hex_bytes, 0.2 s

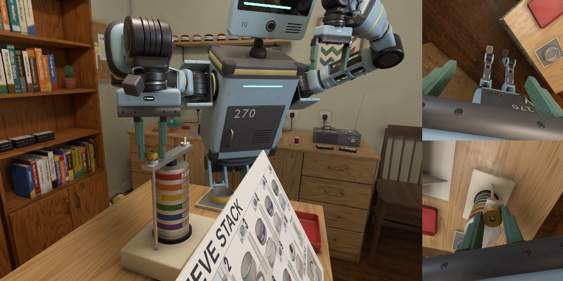R -113 148 480, 0 100 1, -98 0 -17, 28. L 389 -34 881, 0 100 0, -95 0 -30, 110. Base. Camera 421, 0 25 97, 100 -2 0

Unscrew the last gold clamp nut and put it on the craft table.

8008008008048037E3D70800800800800800800000800800800
